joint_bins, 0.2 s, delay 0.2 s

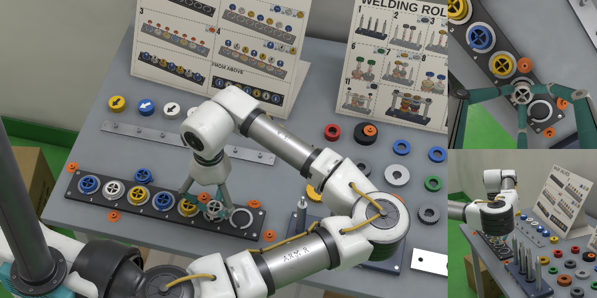R joints 91 48 -83 124 -91 95 -46, 385 -119 47, 0 0 -100, 53 -85 0, 30, tips 0 -21 199, 18 11 199, -18 11 199. Torso joints 291. Base. Camera -313 -524 1468, 49 26 -83, 41 -91 -4

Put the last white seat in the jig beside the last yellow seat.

129 122 124 127 124 133 135 21 128 128 128 128 128 128 128 128 128 128 128 128 128
